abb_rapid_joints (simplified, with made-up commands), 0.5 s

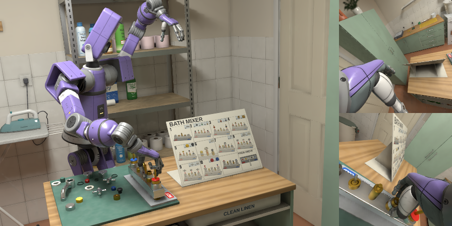R joints 62 32 -23 50 70 -78 -62, 580 -296 104, 0 -1 -100, 57 82 0, 34, tips 12 20 124, 24 69 125, 6 69 125, -10 40 65. L joints 16 133 35 95 126 -83 28, 349 279 616, 0 0 -100, -100 0 0, 96, tips 15 12 123, 21 -106 124, 4 -106 125, -13 -107 122. Torso joints 525. Base. Camera 1444 -1407 704, -54 80 -24, 84 54 -7
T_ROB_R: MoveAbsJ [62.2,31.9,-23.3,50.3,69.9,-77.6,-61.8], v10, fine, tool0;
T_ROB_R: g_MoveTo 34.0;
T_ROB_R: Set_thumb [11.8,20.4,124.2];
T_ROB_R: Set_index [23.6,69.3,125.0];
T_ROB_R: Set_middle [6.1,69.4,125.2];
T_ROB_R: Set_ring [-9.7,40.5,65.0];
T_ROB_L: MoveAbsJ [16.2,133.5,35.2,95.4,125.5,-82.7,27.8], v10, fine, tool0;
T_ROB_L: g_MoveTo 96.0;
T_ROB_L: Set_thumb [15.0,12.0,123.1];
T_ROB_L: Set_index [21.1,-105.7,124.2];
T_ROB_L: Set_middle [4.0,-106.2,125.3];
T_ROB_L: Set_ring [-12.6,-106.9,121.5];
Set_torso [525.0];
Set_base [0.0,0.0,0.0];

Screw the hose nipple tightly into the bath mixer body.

T_ROB_R: MoveAbsJ [63.8,31.9,-23.3,46.6,71.2,-79.7,-66.7], v30, fine, tool0;
T_ROB_R: g_MoveTo 27.6;
T_ROB_R: Set_thumb [15.3,22.3,124.1];
T_ROB_R: Set_index [23.6,62.1,125.0];
T_ROB_R: Set_middle [6.1,66.9,125.3];
T_ROB_R: Set_ring [-9.7,40.5,65.4];
T_ROB_L: MoveAbsJ [16.3,133.5,35.2,95.4,125.6,-82.8,27.8], v10, fine, tool0;
Set_base [-0.1,0.2,0.0];
